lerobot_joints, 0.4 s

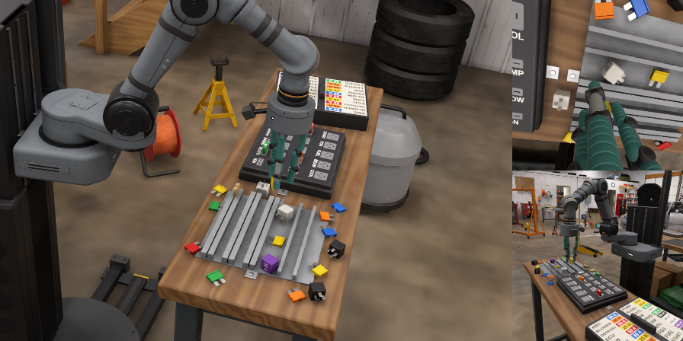R joints 21 -25 18 106 -18 66 -59, 539 -32 90, 0 -1 -100, 71 -70 0, 34. Torso joints 732. Base. Camera 499 -1274 927, -1 83 -55, 99 8 11
{"j1.pos": 20.7, "j2.pos": -25.1, "j3.pos": 17.9, "j4.pos": 106.2, "j5.pos": -18.4, "j6.pos": 65.8, "j7.pos": -58.9, "grip.pos": 27, "t1.pos": 731.9, "forward.pos": 0.0, "left.pos": 0.0, "turn_left.pos": 0.0}

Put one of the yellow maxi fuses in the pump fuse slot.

{"j1.pos": 9.0, "j2.pos": -22.0, "j3.pos": 24.7, "j4.pos": 94.4, "j5.pos": -20.0, "j6.pos": 71.6, "j7.pos": -33.8, "grip.pos": 18, "t1.pos": 731.9, "forward.pos": 0.0, "left.pos": 0.0, "turn_left.pos": 0.0}
